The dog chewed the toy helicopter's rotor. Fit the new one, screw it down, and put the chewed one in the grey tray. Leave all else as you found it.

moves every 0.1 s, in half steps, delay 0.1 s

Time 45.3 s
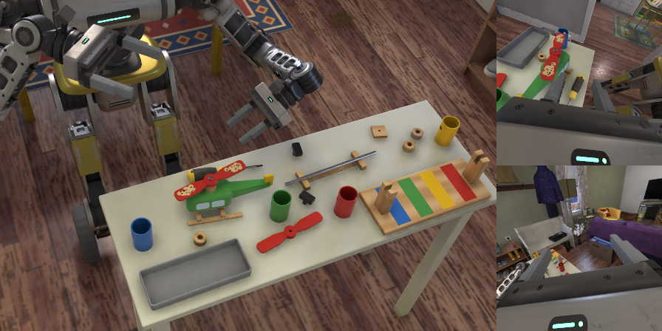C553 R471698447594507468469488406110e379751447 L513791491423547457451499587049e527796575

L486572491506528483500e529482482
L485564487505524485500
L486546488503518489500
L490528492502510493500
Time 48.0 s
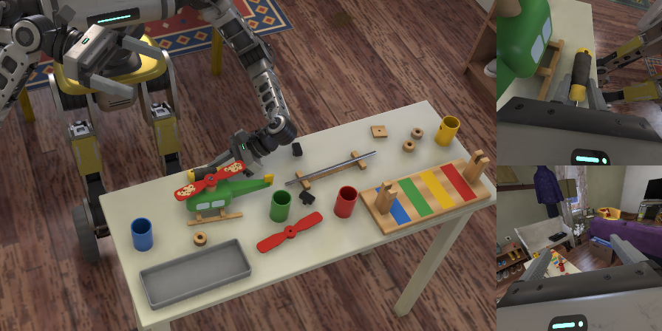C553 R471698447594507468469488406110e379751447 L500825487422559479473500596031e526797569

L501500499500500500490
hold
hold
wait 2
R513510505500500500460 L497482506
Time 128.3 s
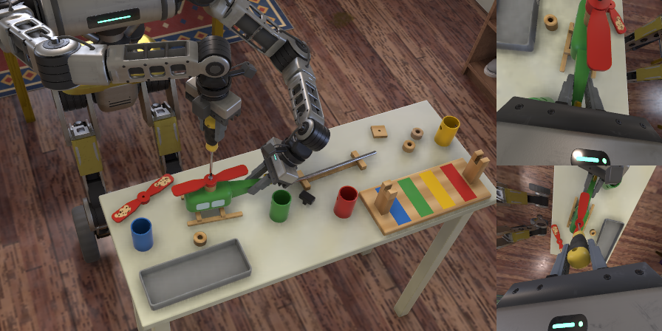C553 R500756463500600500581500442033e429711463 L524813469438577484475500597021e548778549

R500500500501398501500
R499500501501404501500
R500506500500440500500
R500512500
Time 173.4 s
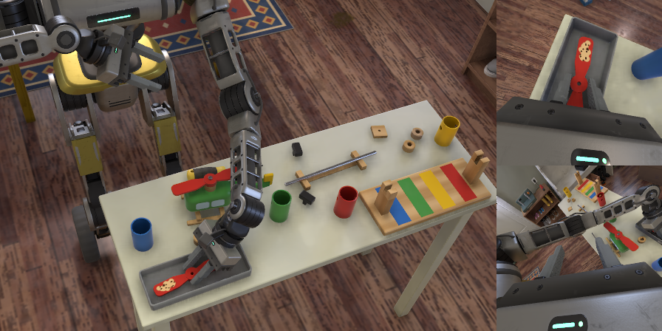C553 R472738488582556514498527404060e360709453 L491825414445577467449500586031e516774503

hold
hold
hold
L500494500
L500478500
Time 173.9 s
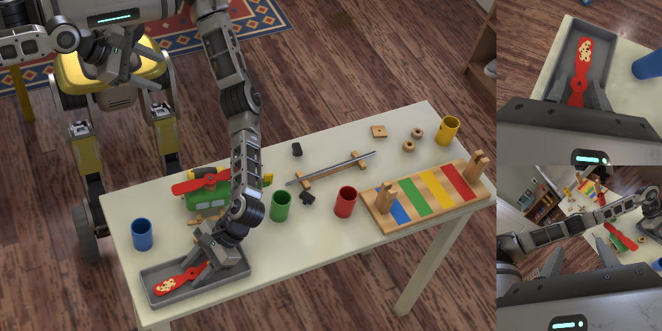C553 R472738488581556514498527404060e360709453 L491825414445577467449500586043e516774503

L503460500
L504452502
L507444505
L514434509e521492505
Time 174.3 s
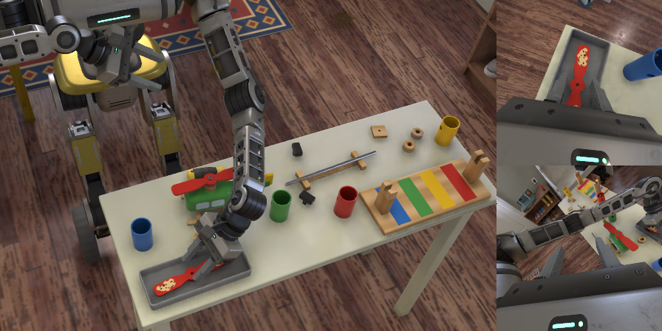C553 R472738487582556514498527404060e360709453 L491816414445577467449500586043e519774504

L521428514e524492508
L525426515
L522436512
L515454508
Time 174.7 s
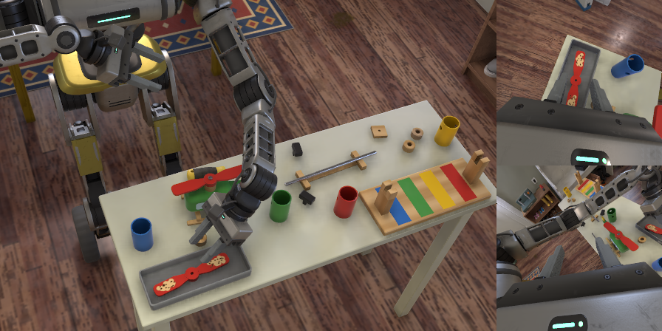C553 R472738488581556514498527404060e360709453 L496800417445577467449500586043e525771506

L508476503
hold
L500498500
hold
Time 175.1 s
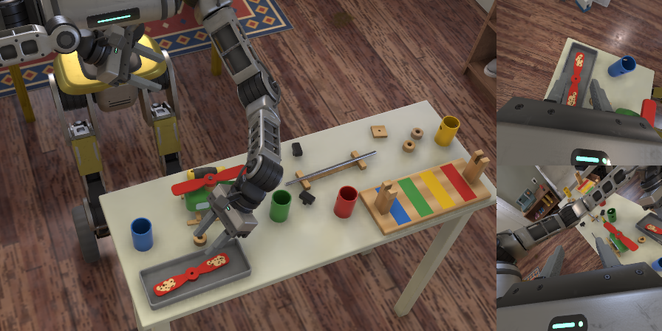C553 R472738487582556514498527404060e360709453 L498795418445577467449500586043e527769506

hold
hold
hold
hold
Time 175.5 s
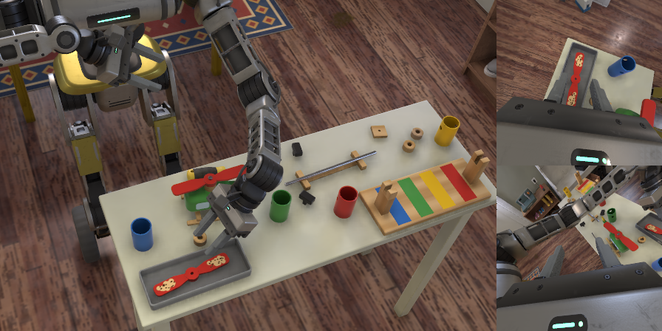C553 R472738487582556514498527404060e360709453 L497795418445577467449500586043e527769506

hold
hold
hold
hold
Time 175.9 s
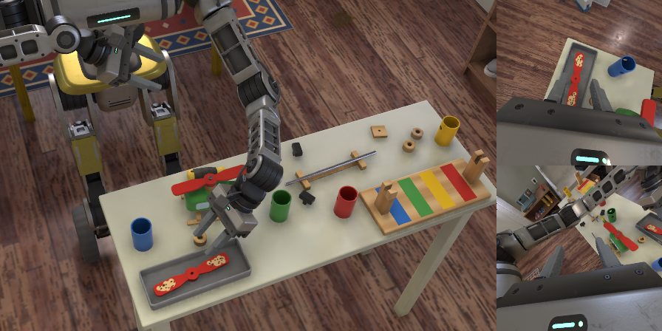C553 R472738487582556514498527404060e360709453 L497795418445577467449500586043e527769506

done
